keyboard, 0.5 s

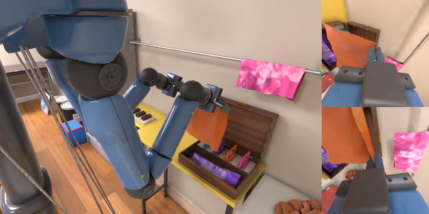R 247 313 686, 66 43 61, 32 -90 30, 6. L 121 313 821, 74 43 51, 35 -90 26, 6. Base. Camera 693, 0 44 90, 100 -1 0

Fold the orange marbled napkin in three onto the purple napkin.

R> d47 f30 s28 k11 j12 x6 L> d46 f30 s27 k10 q5 j14 x6
